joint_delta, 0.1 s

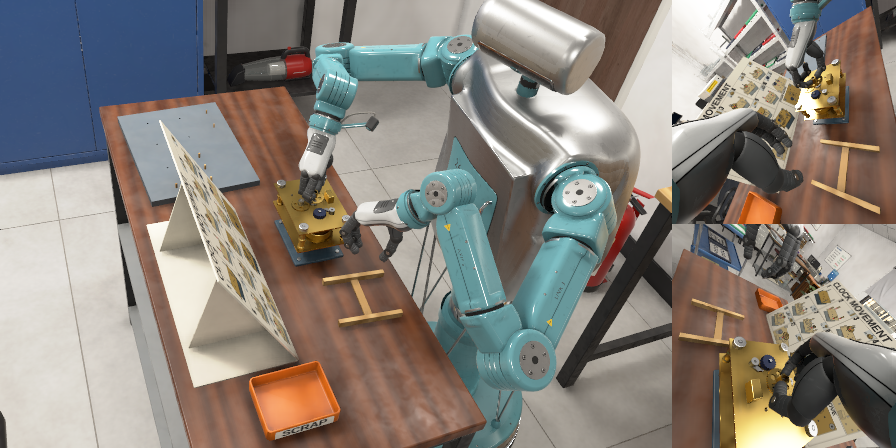R joints 73 41 -59 124 64 -75 26, 453 -74 973, 2 4 -100, 64 76 5, 2, tips 18 33 106, 18 58 108, 7 44 67. L joints 66 43 -35 135 70 -97 31, 415 144 1031, 0 0 -100, -76 65 1, 36, tips 15 -21 124, 24 -72 125, 6 -72 125. Torso joints 265. Base. Camera 839 916 1892, -30 -67 -68, -94 30 12

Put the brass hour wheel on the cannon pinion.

R496502501500499505499498t499502499i500497499m500500500 L500500500500500500500501t500500500i500500500m500500500 B500500500
